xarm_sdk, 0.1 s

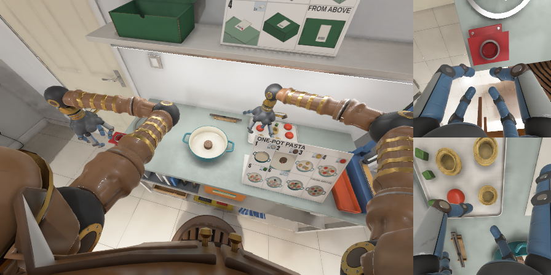R 746 -220 91, 0 0 -100, -59 80 0, 65, tips 0 -43 179, 144 0 159, 0 43 179, -146 0 158. L 476 648 170, 0 0 -100, 50 -87 0, 54, tips 0 37 179, 36 0 179, 0 -36 179, -36 0 179. Base. Camera 111 12 819, 58 9 -81, 15 -99 0
right.set_servo_cartesian([745.9, -220.2, 90.8, -179.8, 0.2, -143.6])
right.set_gripper_position(285)
right.move_thumb(0.0, -42.6, 178.7)
right.move_index(144.2, -0.2, 159.3)
right.move_middle(0.1, 42.5, 178.7)
right.move_ring(-145.8, 0.1, 157.6)
left.set_servo_cartesian([475.5, 648.4, 170.3, -180.0, 0.1, 30.0])
left.set_gripper_position(234)
left.move_thumb(0.0, 36.9, 178.7)
left.move_index(36.3, 0.0, 178.7)
left.move_middle(0.0, -36.5, 178.7)
left.move_ring(-36.5, 0.0, 178.7)
base.move(0.0, 0.0, 0.0)

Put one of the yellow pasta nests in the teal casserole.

right.set_servo_cartesian([735.3, -240.1, 86.5, -179.8, 0.1, -143.9])
right.set_gripper_position(286)
right.move_thumb(0.0, -43.4, 178.6)
right.move_index(146.2, -0.2, 157.9)
right.move_middle(0.1, 42.9, 178.8)
right.move_ring(-145.9, 0.1, 157.5)
left.set_servo_cartesian([475.3, 648.1, 170.5, -179.9, 0.1, 30.0])
left.set_gripper_position(236)
left.move_thumb(0.0, 36.9, 178.4)
left.move_index(36.6, 0.0, 178.4)
left.move_middle(0.0, -36.8, 178.4)
left.move_ring(-36.8, 0.0, 178.3)
base.move(-0.1, 0.1, 0.0)
